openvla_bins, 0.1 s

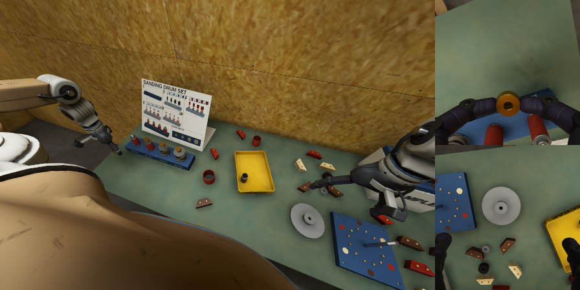R 340 143 392, 0 62 78, -88 -37 29, 126, tips 0 -74 146, 0 74 147. L -456 28 658, 0 62 79, -80 -47 37, 21, tips 0 20 130, 0 -17 130. Base. Head 28 51. Camera 658, 0 -62 -78

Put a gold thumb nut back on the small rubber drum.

128 128 128 128 128 128 255 128 128 128 128 128 128 129 123 128 128 120 117 12 128 128 128 128 128 128 128 128 128 128 128
